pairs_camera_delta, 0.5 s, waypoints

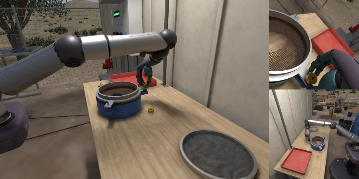R 49 -30 740, 4 92 39, -64 -27 72, 24, tips 14 26 124, 24 66 125, 6 64 125, -10 42 56, -22 42 51. Base. Camera 1162, -4 -92 -39

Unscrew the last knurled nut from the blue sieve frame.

position x=+0 y=-3 z=-2 rotation rx=+1.9 ry=+45.7 rz=+18.7 grip=+10 thumb thumb_x=+1 thumb_y=-4 thumb_z=+0 index index_x=+0 index_y=+6 index_z=+0 middle middle_x=+1 middle_y=+7 middle_z=+0 ring ring_x=+0 ring_y=-1 ring_z=+6 little little_x=+1 little_y=-3 little_z=+5 | base forward=+0 left=+0 turn_left=+0.0
